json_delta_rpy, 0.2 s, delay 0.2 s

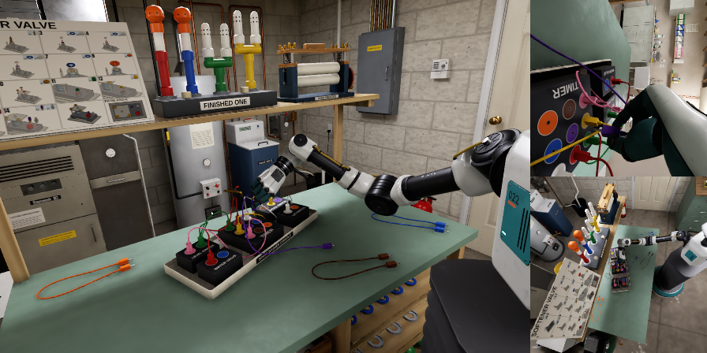R 620 -381 143, 71 7 -70, -6 100 5, 2, tips 14 36 124, 16 59 125, 6 45 63, -10 43 56, -22 42 51. Base. Camera 357 489 547, 24 -92 -32, -97 -23 -6

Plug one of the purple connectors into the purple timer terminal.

{"arm": {"position": {"x": 3.3, "y": 0.4, "z": -16.4}, "grip": 0.00}}
